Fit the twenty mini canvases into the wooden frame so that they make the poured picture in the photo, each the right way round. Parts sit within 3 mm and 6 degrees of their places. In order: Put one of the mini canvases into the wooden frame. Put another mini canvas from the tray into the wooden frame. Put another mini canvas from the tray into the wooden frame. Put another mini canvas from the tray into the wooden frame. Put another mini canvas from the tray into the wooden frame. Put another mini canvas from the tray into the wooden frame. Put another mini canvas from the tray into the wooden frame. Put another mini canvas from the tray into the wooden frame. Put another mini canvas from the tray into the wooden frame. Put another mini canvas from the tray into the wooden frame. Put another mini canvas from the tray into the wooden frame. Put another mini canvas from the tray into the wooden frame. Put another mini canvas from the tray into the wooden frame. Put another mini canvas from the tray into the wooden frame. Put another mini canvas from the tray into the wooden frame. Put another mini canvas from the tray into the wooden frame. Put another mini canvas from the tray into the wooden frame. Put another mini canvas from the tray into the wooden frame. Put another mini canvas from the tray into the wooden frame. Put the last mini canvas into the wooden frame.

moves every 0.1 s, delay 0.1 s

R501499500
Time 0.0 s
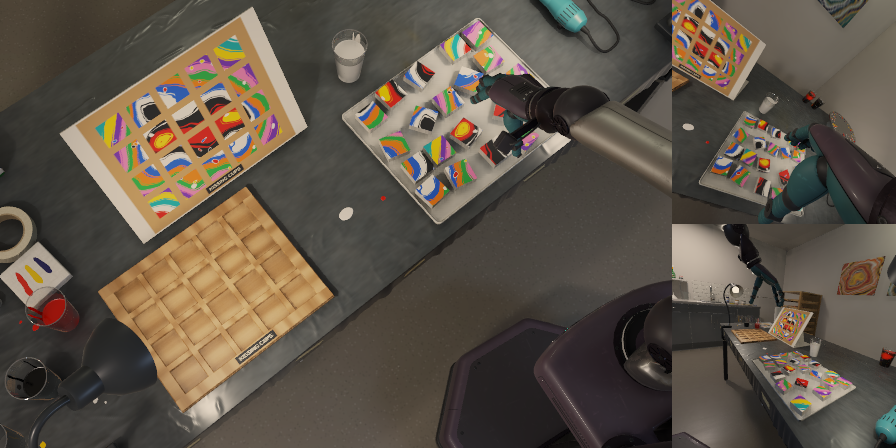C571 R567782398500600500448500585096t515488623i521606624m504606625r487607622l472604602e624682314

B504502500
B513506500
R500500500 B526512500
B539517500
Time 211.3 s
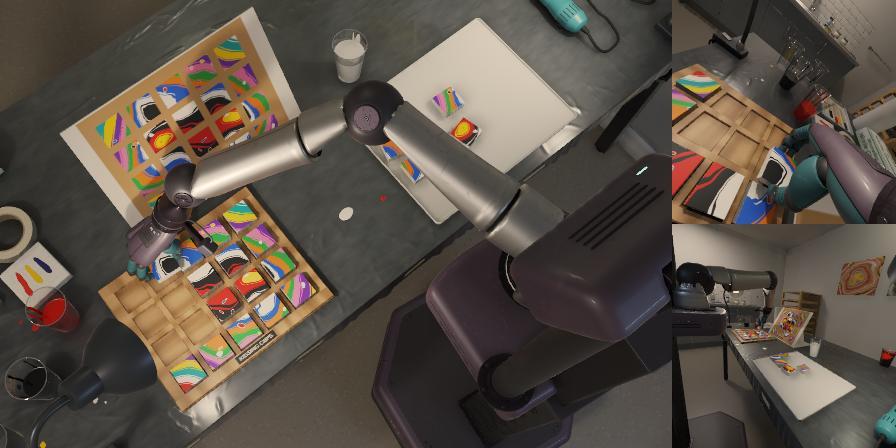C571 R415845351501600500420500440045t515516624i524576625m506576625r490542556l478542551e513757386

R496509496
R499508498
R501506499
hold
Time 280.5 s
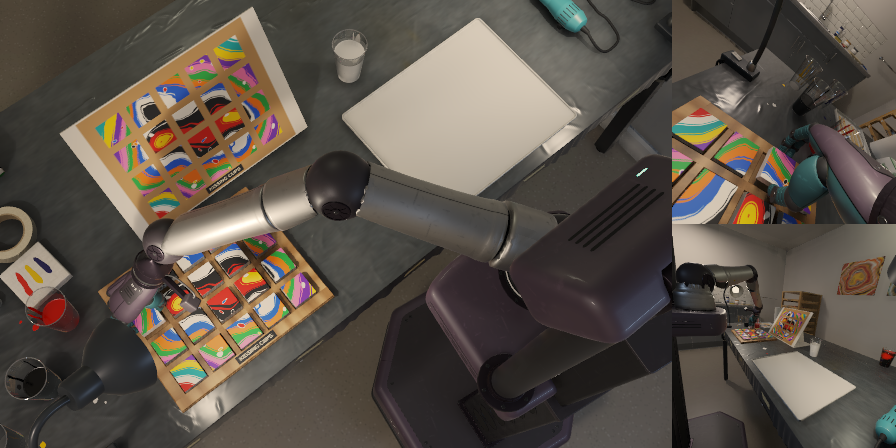C571 R410847327500600500423500437045t515516624i524576626m507576626r490542556l478542551e502746354

R501503500
R501501500
hold
hold
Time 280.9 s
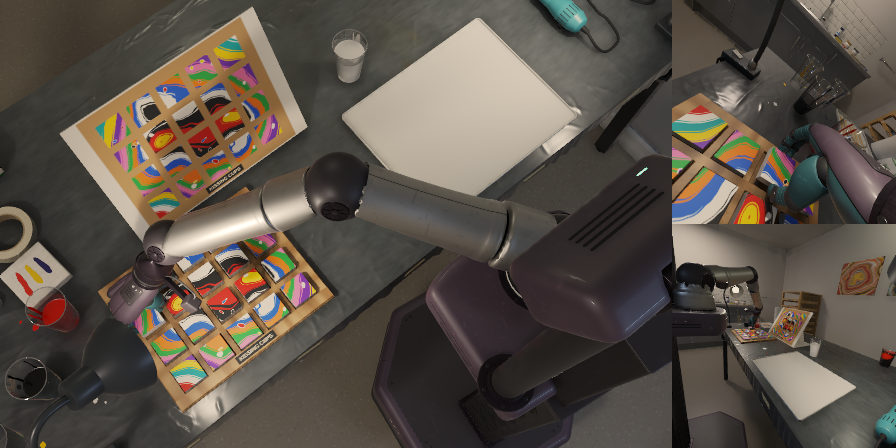C571 R410848327500600500423500436045t515516624i524576626m507576626r490542556l478542551e502747354

hold
hold
hold
R503498500
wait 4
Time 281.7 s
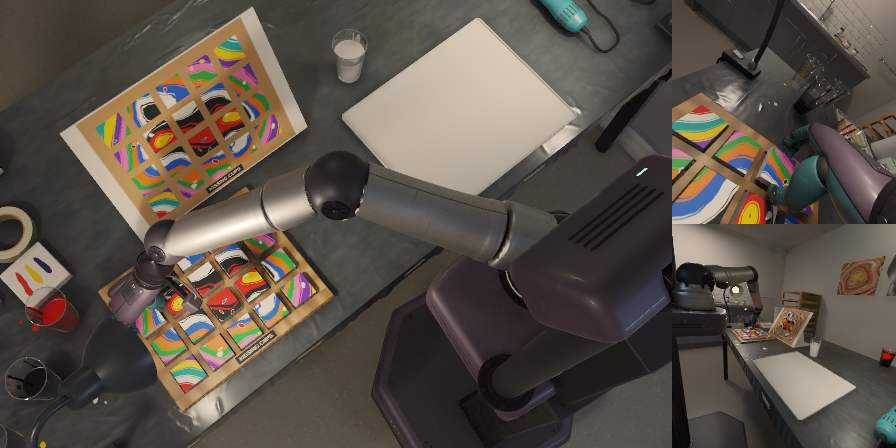C571 R410848327500600500423500436045t515516624i524576626m507576626r490542556l478542551e502747355

R502503500
R502506500
R502509500
R501508500
R501506500
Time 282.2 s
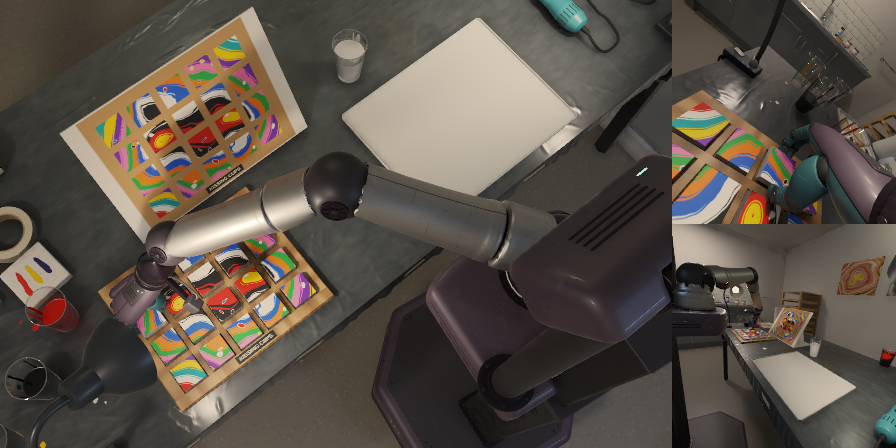C571 R410851327500600500423500436045t515516624i524576626m507576626r490542556l478542551e502748355

R502504500
R502502500
hold
hold
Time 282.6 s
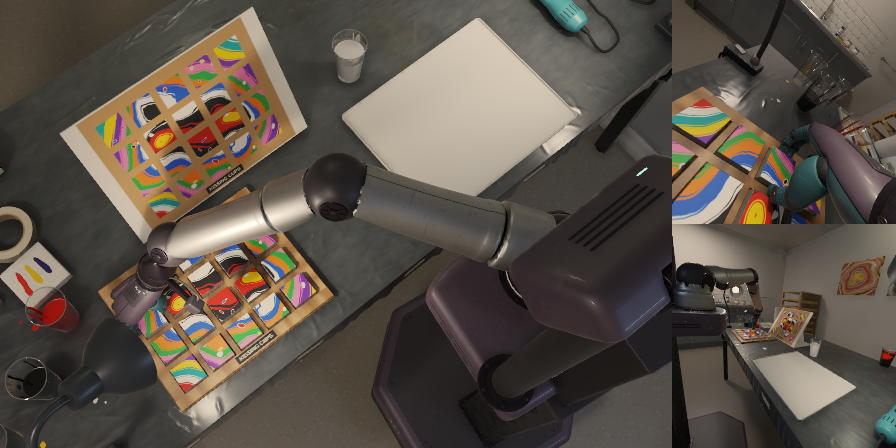C571 R411852328500600500423500436045t515516624i524576626m507576626r490542556l478542551e502749355

hold
Rt498495499i500506500m500505500r500501500l500500499
Rt497492499i500507500
Rt497489499m501506500
Rt498490500i500507500m501506500
Rt499491500i500503500
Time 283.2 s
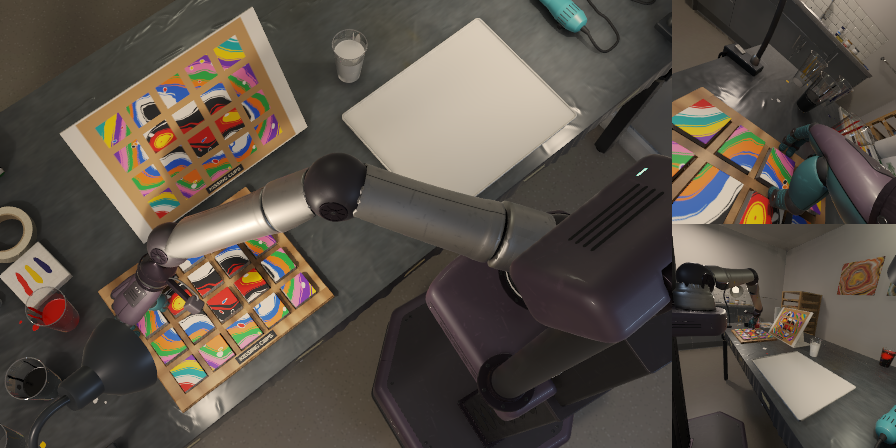C571 R410852327500600500423500436057t513512624i524584626m507583626r490543556l478542551e502749355

R502500501t500492501i500501500m500502500
Rt500495501
Rt501497501
Rt501498500m500499500
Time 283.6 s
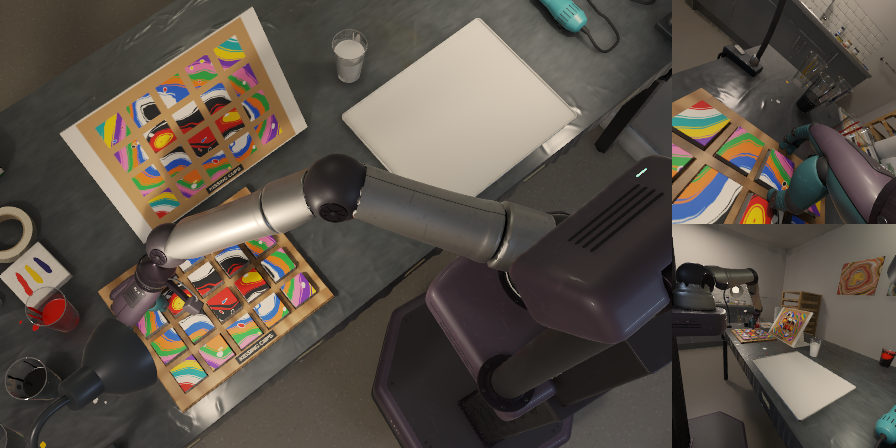C571 R410852327500600500423500436059t513511625i524585626m507585626r490543556l478542551e502749355

hold
hold
Rt501497500
hold
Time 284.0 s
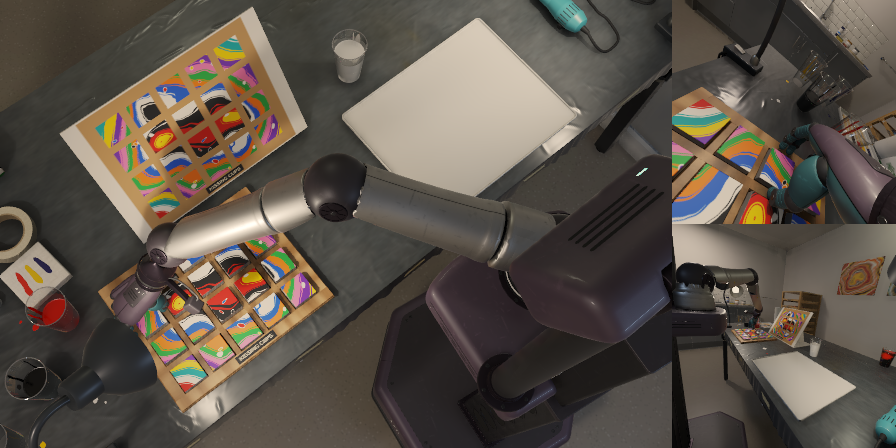C571 R410852327500600500423500436056t514513625i524585626m507584626r490543556l478542551e502749355

Rt501497500
R502498500
R502496500
R501492499t501498500
R501489499
R499485497
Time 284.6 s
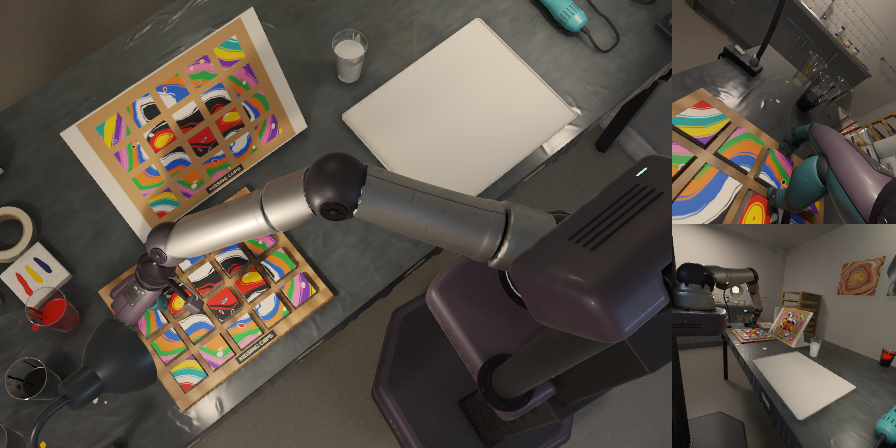C571 R410850327500600500423500436058t515512624i524585626m507584626r490543556l478542551e502748355

R497481496t500499500i500499500
R500478497i499500500m498501500
R508477502i498500500
R521479508i498501500m498501500
